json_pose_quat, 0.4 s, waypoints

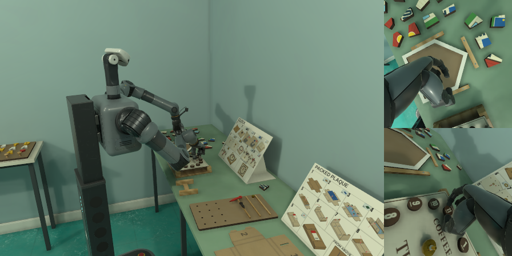R 578 119 39, 1 1 -100, 90 43 1, 10, tips 17 27 107, 26 64 108, 6 44 65, -13 42 58. L 600 355 108, 8 -70 -71, -8 -71 70, 14, tips 17 -25 107, 26 -68 109, 6 -44 74, -13 -40 67. Base. Camera -291 -1381 830, 46 83 -32, 87 -49 -2
{"right": {"position": [0.578, 0.119, 0.039], "rotation": [0.005, 0.532, 0.847, 0.006], "gripper": 0.010, "thumb": [0.017, 0.027, 0.107], "index": [0.026, 0.064, 0.108], "middle": [0.006, 0.044, 0.065], "ring": [-0.013, 0.042, 0.058]}, "left": {"position": [0.600, 0.355, 0.108], "rotation": [0.380, 0.923, -0.024, 0.052], "gripper": 0.014, "thumb": [0.017, -0.025, 0.107], "index": [0.026, -0.068, 0.109], "middle": [0.006, -0.044, 0.074], "ring": [-0.013, -0.040, 0.067]}, "base": [0.000, 0.000, 0.000]}

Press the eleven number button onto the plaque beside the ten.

{"right": {"position": [0.578, 0.119, 0.035], "rotation": [0.004, 0.533, 0.846, 0.004], "gripper": 0.000, "thumb": [0.018, 0.030, 0.106], "index": [0.025, 0.062, 0.108], "middle": [0.006, 0.045, 0.064], "ring": [-0.013, 0.043, 0.057]}, "left": {"position": [0.601, 0.355, 0.107], "thumb": [0.018, -0.025, 0.107], "index": [0.026, -0.067, 0.109]}}
